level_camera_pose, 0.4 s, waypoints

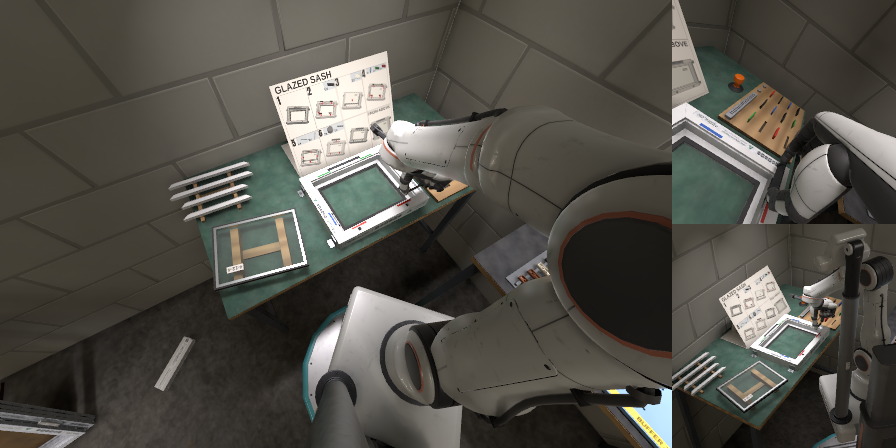R 244 600 468, 0 100 6, 87 -3 49, 29, tips 22 32 176, 21 100 178, 9 64 89, -14 60 80, -31 59 72. Base. Camera 698, 0 87 49, 100 0 0
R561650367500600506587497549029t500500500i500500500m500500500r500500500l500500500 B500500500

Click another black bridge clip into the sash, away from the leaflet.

R552656365502600502587497549013t501512498i501489498l501500500
